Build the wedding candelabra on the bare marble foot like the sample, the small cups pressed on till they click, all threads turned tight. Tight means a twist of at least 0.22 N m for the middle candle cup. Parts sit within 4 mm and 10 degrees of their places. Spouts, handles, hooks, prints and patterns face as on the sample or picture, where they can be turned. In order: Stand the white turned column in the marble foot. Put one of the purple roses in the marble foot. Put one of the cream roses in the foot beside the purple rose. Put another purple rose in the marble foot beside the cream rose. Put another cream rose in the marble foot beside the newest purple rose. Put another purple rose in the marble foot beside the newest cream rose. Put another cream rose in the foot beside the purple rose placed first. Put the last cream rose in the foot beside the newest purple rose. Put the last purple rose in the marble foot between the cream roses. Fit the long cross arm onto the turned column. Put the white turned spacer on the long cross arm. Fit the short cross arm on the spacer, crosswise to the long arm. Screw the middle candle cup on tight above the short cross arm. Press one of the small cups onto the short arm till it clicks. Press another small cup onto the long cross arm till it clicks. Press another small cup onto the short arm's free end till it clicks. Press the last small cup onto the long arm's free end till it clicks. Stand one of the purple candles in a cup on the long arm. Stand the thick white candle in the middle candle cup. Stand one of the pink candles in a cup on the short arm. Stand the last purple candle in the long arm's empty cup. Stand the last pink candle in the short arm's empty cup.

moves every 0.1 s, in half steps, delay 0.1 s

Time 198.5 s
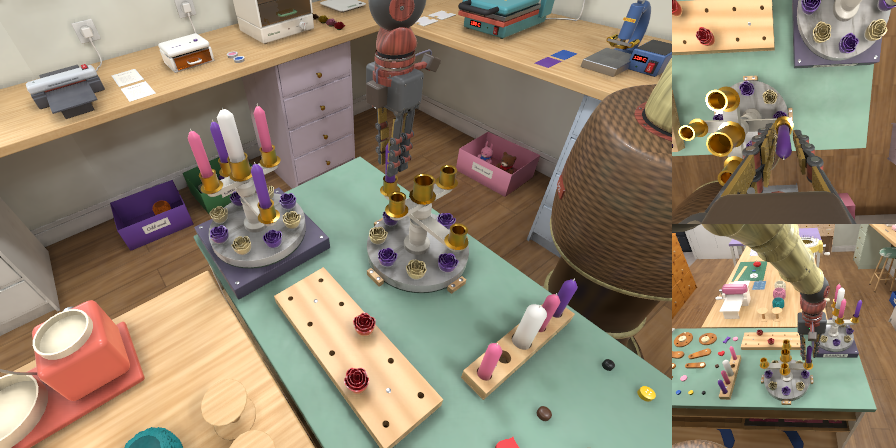C544 R518609412500600500442500582029e597471417

hold
hold
R501486501500500500516
R503470503
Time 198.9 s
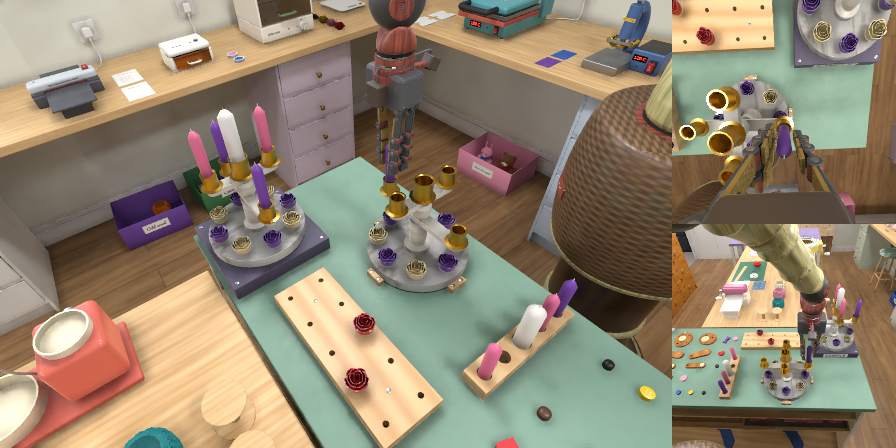C544 R517609412500600500442500582029e597471417

R503448503
R504434501
R503434500
R504446498
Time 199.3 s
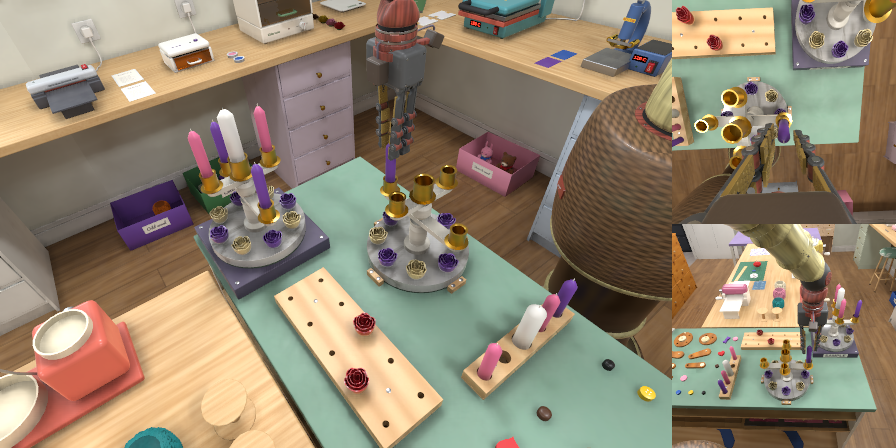C544 R518598412500600500442500582033e602467417

R512460484
R526472465
R543482437
R558494418
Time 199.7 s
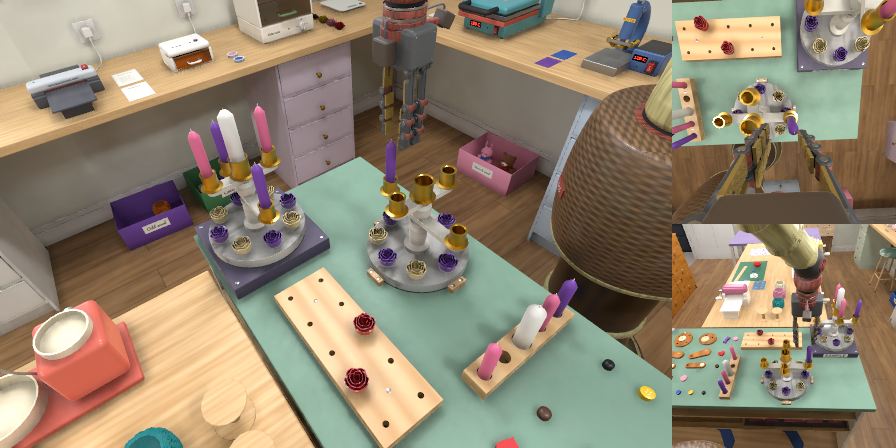C544 R521591406500600500442500582045e607463416

R563504409
R563510409
R563516409
R562522410497500500500
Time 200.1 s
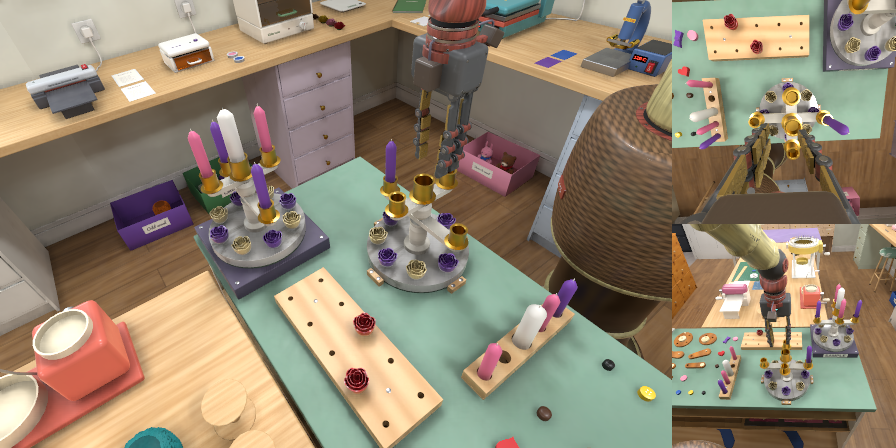C544 R534592386500600501442499582045e615460409

R562528410
R560530409
R559534410
R559540413
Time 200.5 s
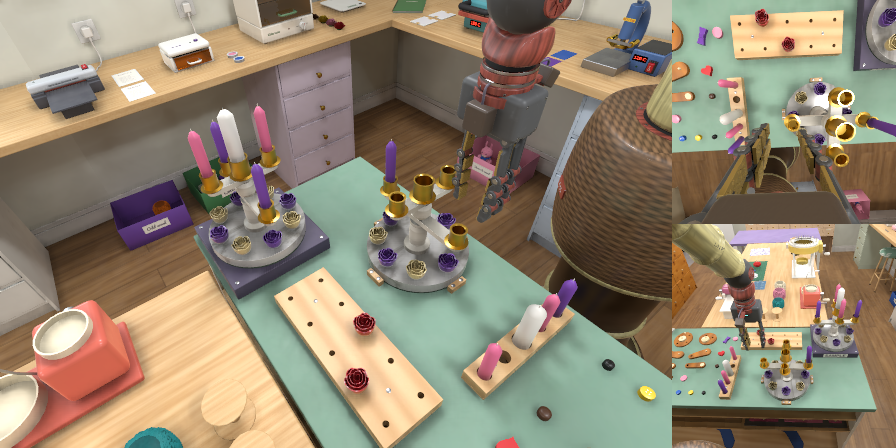C544 R547599366499600501442499582045e619460402

R558544415
R556546416
R554550422
R549550431
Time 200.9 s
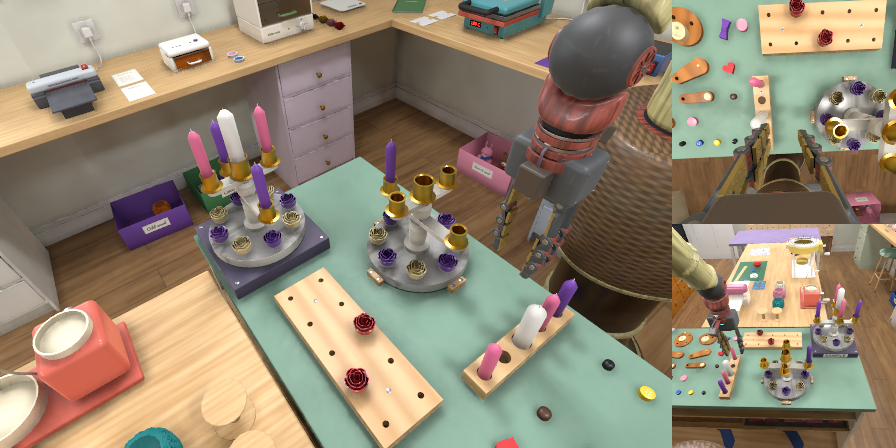C544 R559609348499600501442499582045e619464392

R535546449
R524544468
R512550487
R504558496
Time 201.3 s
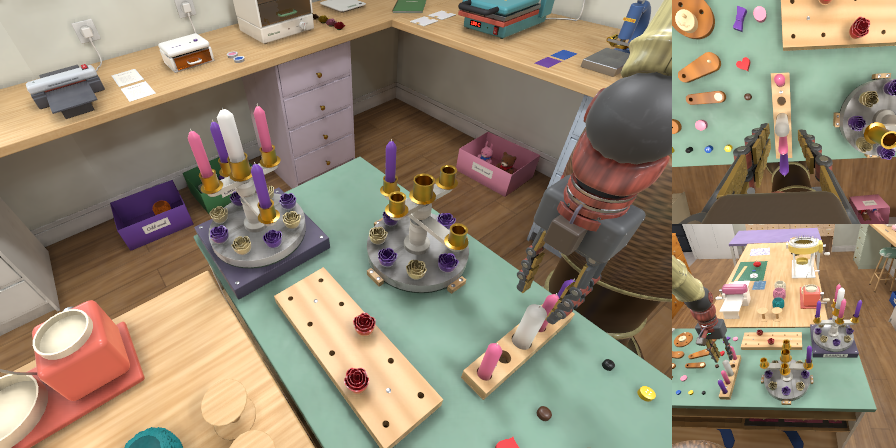C544 R566620338500600501442499582045e617469383

R501562501
R501558501
R503540500
R504522501
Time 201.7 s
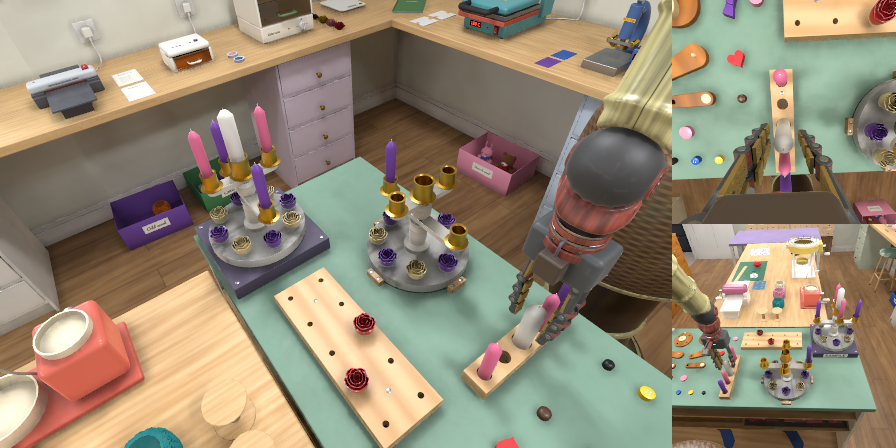C544 R565633337500600500442500582045e611476377

R503508503
hold
R501496501
hold
hold
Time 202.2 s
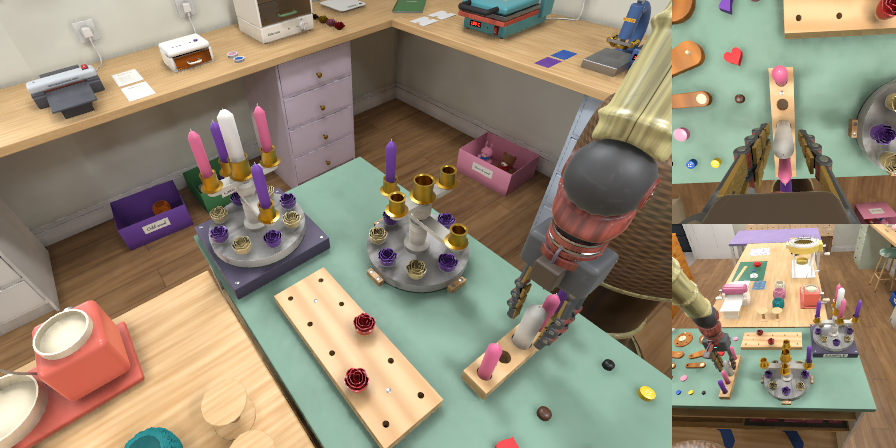C544 R566636338500600500442500582045e610478376

R503498500500500500475
hold
R501498501
hold
hold
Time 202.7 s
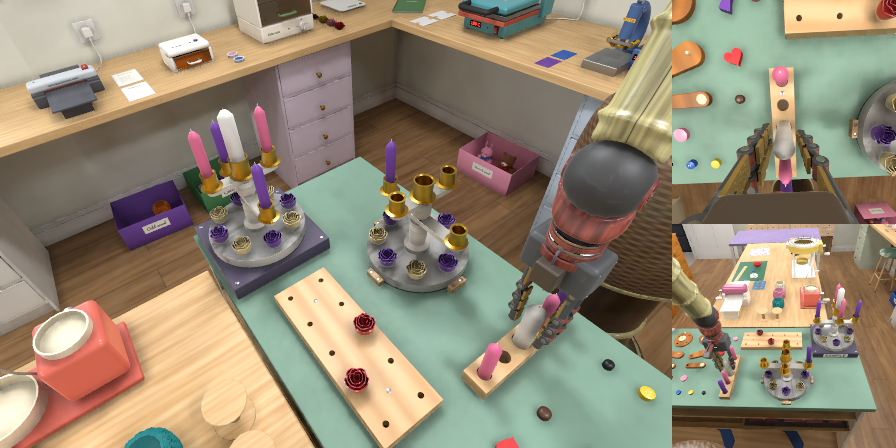C544 R565636337500600500442500582036e609479376

hold
hold
hold
R503486500500500500492
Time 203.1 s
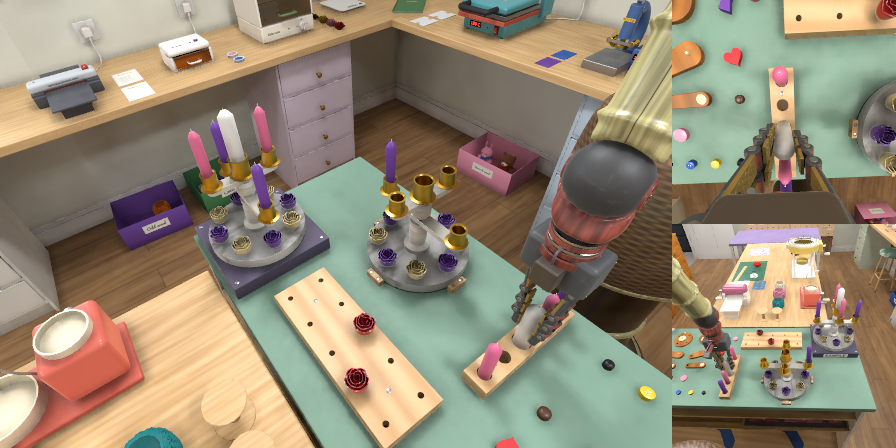C544 R565636337500600500442500582026e609479376

R503474500
R501458501
R499444504
R488428513
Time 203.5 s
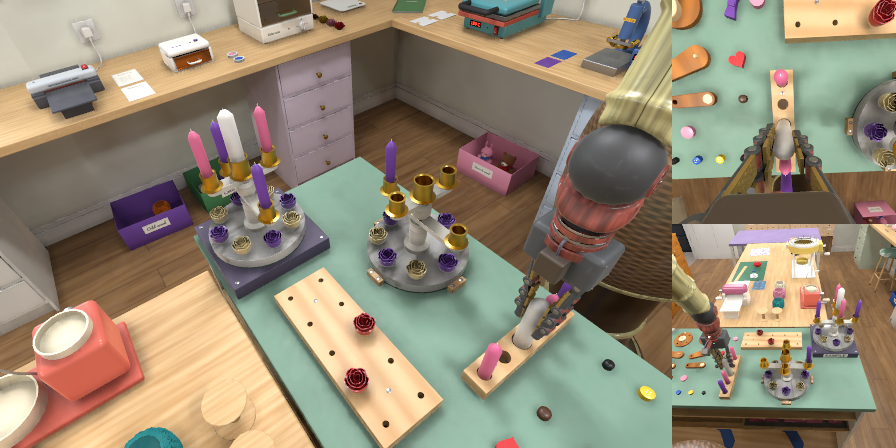C544 R565630337500600500442500582026e611476378

R473420527
R457420542
R446422554
R442424561
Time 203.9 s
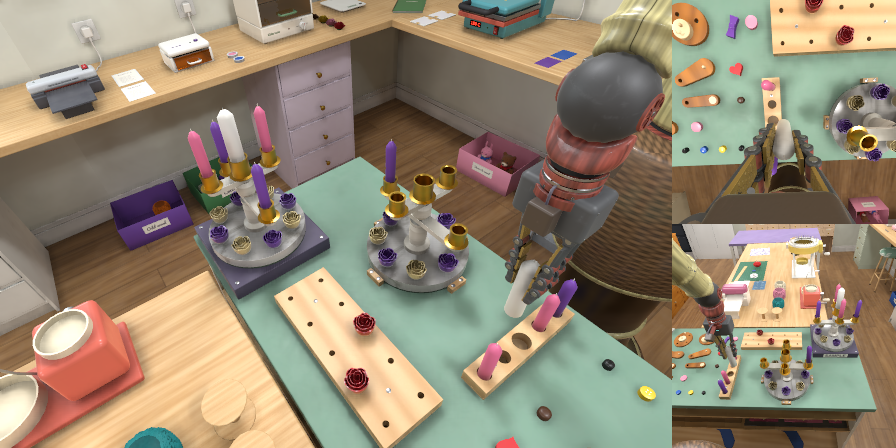C544 R558614344500600499442500582026e615468386

R445428567
R449432572
R450434576
R452436580
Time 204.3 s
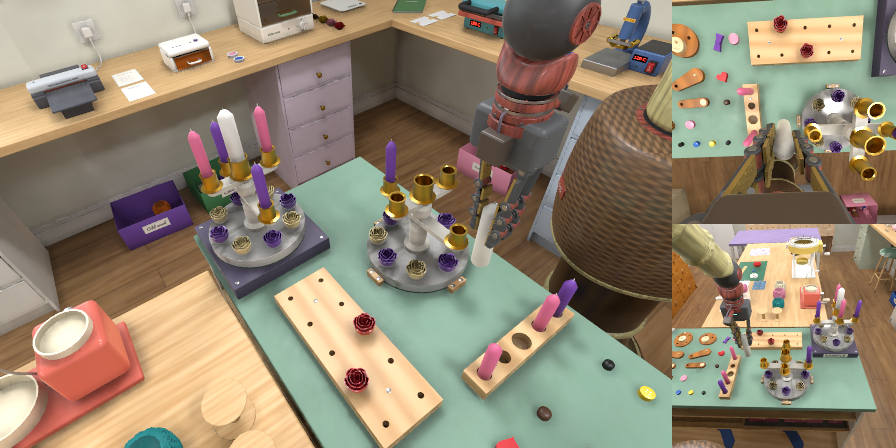C544 R546599358500600499442501582026e617462396

R454438585
R457440587
R461446591
R468456590
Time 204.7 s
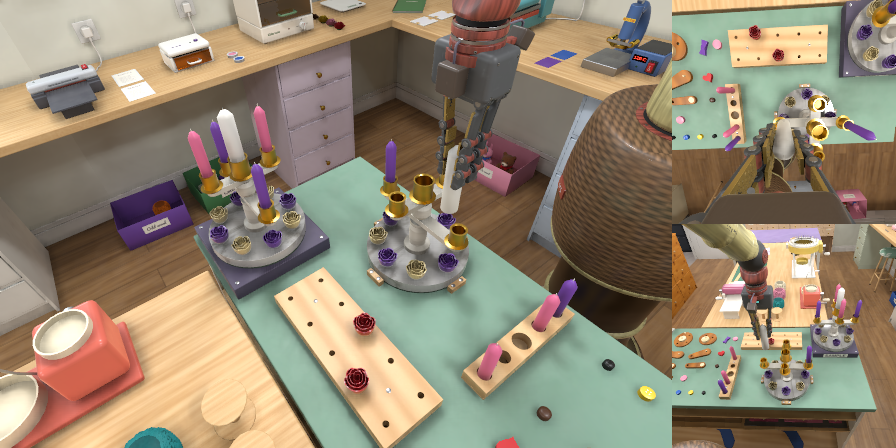C544 R536586376500600499442501582026e618459405

R475472582
R484494563
R492512541
R498522520
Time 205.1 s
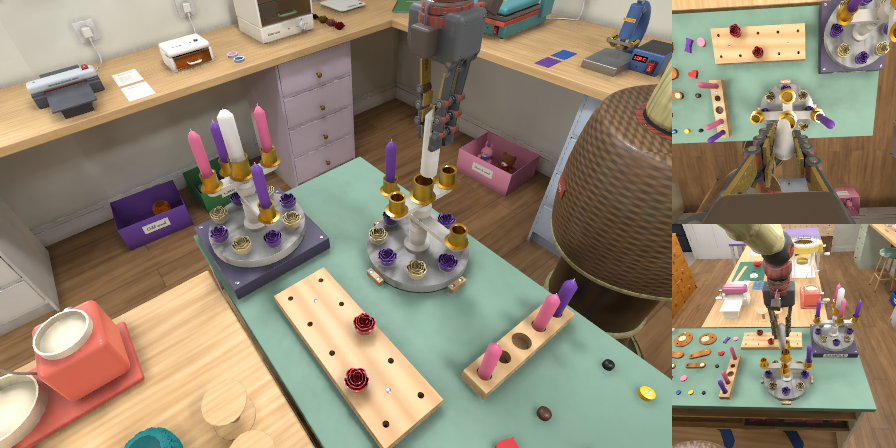C544 R531583392500600499442501582026e618457411

R502520507
R503512503
hold
hold
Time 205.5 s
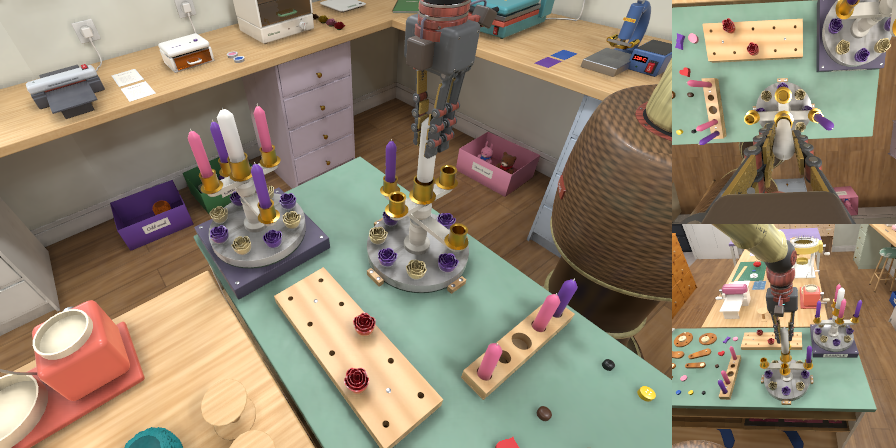C544 R530587393500600500442500582026e616459411

hold
hold
hold
R500498500
R500500500
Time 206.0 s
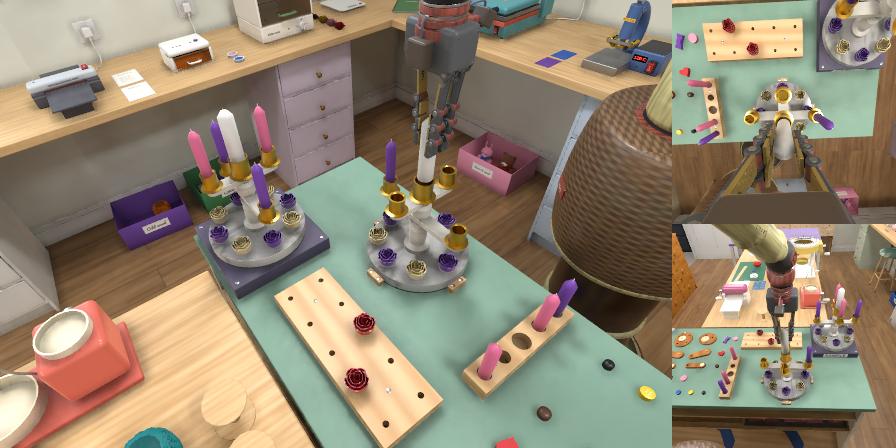C544 R530587393500600500442500582026e616459411

R500512500
R501522501
R501526501
R501528501
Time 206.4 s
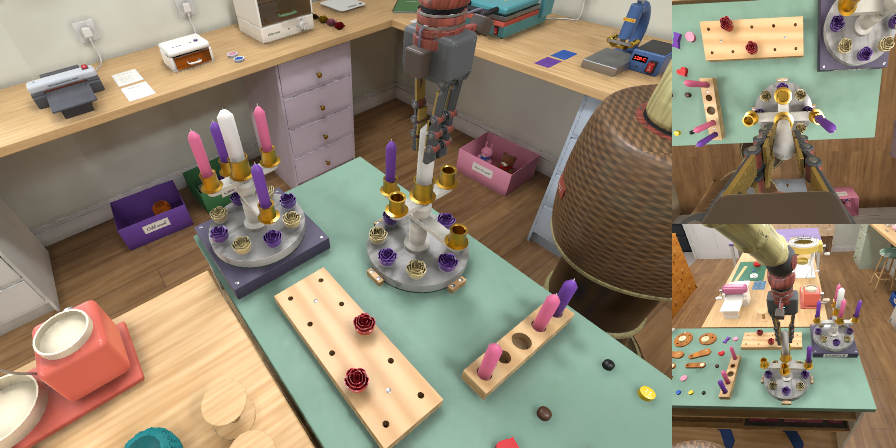C544 R530590393500600500442500582026e614460411

R501530501
R501524501
R501516501
hold
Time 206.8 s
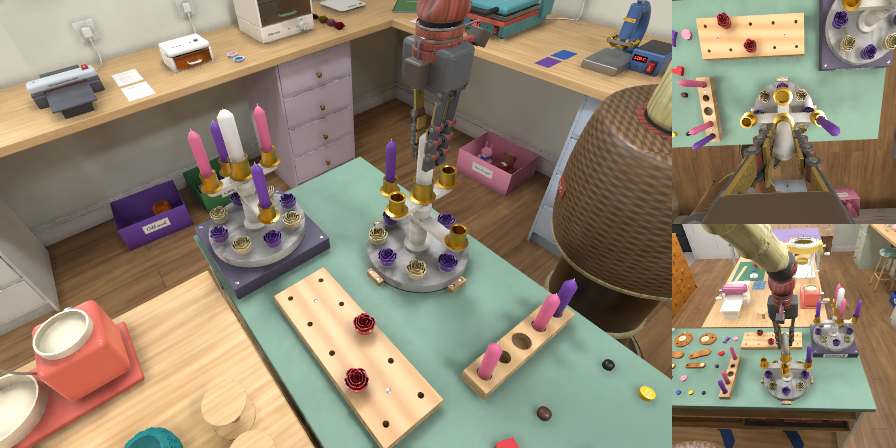C544 R530593393500600500442500582026e612461410

hold
R503512500499500501511
R503510500
hold
hold
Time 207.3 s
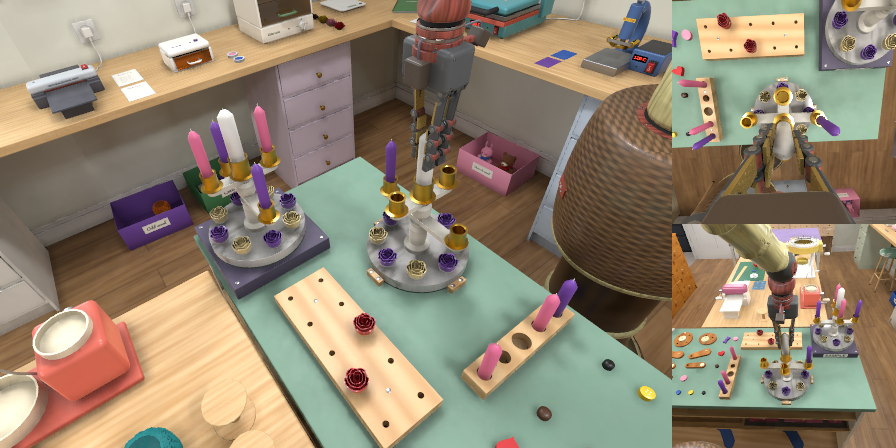C544 R530594393500600500442500582027e612461410

hold
hold
R507492504
hold
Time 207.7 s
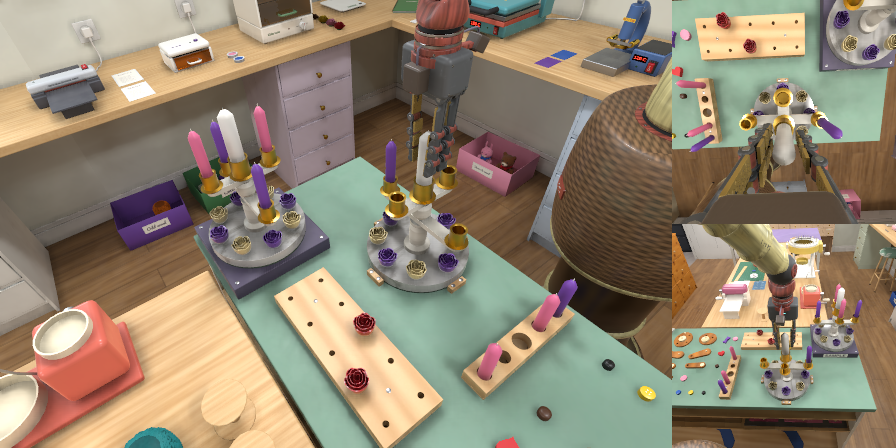C544 R530595393500600500442500582037e612462410

hold
hold
hold
R503484503
